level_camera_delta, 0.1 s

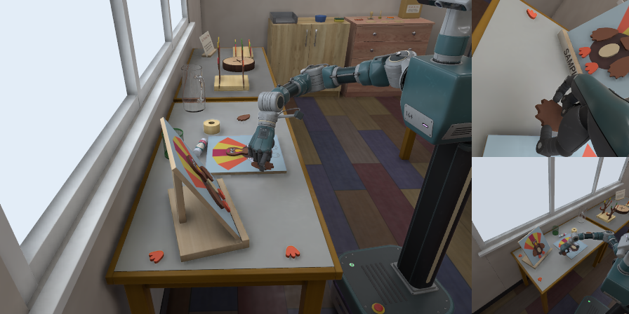R 93 635 992, 1 100 0, -35 0 -94, 26, tips 16 19 107, 16 75 107, 6 45 63, -10 43 56, -22 41 51. Base. Camera 685, -1 51 86, 100 1 0

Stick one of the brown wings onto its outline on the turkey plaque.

R490504564500500500485t501506499i501494498m500500500r500500500l500500500 B500500500
